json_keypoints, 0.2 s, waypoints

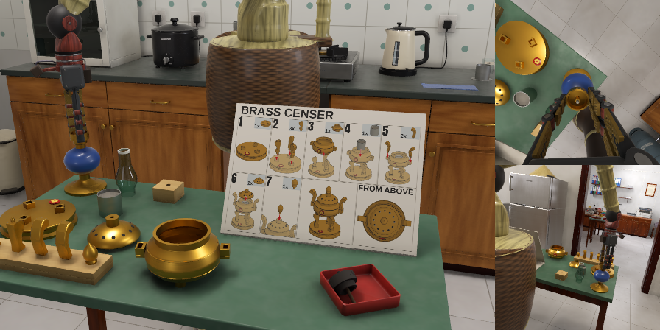R 427 -469 161, -1 0 -100, -89 -45 0, 46. Camera 1680 58 551, -93 -6 -35, -7 100 0
{"arm": {"points": [427.2, -469.7, 281.2, 455.9, -454.6, 161.1, 397.1, -484.3, 161.3]}}

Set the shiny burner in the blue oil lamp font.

{"arm": {"points": [427.5, -469.7, 279.7, 452.7, -456.3, 159.6, 401.0, -482.4, 159.8]}}
